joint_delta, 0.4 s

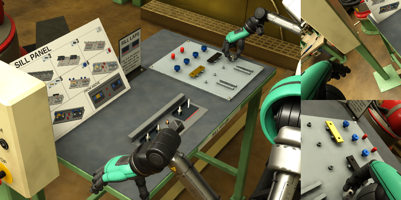R joints 5 59 12 71 86 -65 -51, 447 -568 24, 0 0 -100, 92 39 0, 8, tips 15 33 124, 24 55 125, 6 57 125, -10 40 59, -21 39 53. L joints -4 45 51 123 63 -102 -4, 352 481 229, 0 0 -100, -100 0 0, 96, tips 15 12 123, 21 -106 124, 4 -106 125, -13 -107 122, -28 -104 102. Torso joints 284. Base. Camera -46 1108 1029, 38 -72 -59, -88 -47 1

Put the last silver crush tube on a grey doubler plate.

R500529519542525444496492t501505499i499496498m500496498r499501498l500501499 L500500500499500500499500 B500500500
